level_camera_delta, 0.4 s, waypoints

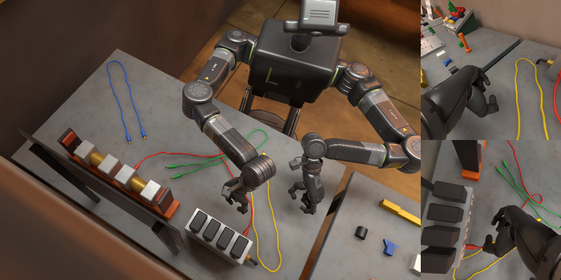R 105 980 234, 15 82 -56, -57 53 63, 15, tips 18 26 106, 17 68 108, 6 43 74, -10 40 66, -21 39 60. L 316 1019 259, -36 90 -23, -56 -1 83, 15, tips 17 -26 107, 17 -68 108, 6 -43 74, -10 -40 66, -22 -39 60. Base. Camera 1943, 2 90 44, 100 -2 0

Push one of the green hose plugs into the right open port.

R495501501500500499501t500500500i500500500m500500500r500500500l500500500 L495499501500500499500t500501499i500501499m500500500l500500500 B495424389
